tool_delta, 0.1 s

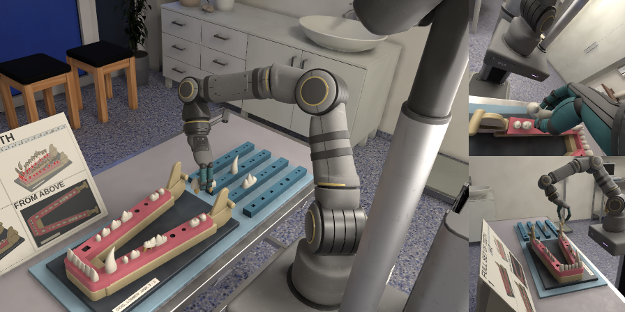R -32 608 823, 0 100 0, 19 0 -98, 17, tips 12 23 104, 20 53 105, 5 54 105. Base. Camera 1608, 4 54 84, 100 -7 0

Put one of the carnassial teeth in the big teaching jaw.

R456530522500500456485t501508498i499496499m500497499
